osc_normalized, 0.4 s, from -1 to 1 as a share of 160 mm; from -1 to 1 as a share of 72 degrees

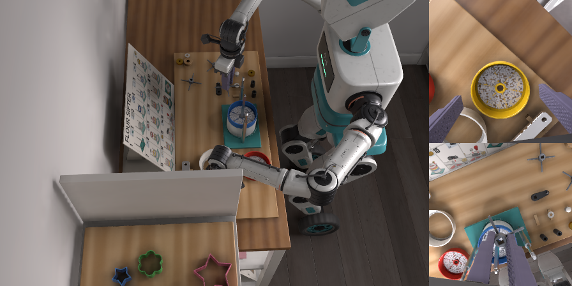R 475 15 247, 1 0 -100, -50 -86 0, 20. L 521 354 77, 0 0 -100, 65 76 0, 128. Base. Camera 602 1020 1569, -5 -50 -86, -100 5 2

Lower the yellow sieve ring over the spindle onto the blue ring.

[-0.323, 0.178, 0.220, -0.001, -0.001, -0.056, 0.98, 0.000, 0.000, 0.000, 0.000, 0.000, 0.000, -1.00, 0.000, 0.000, 0.000]
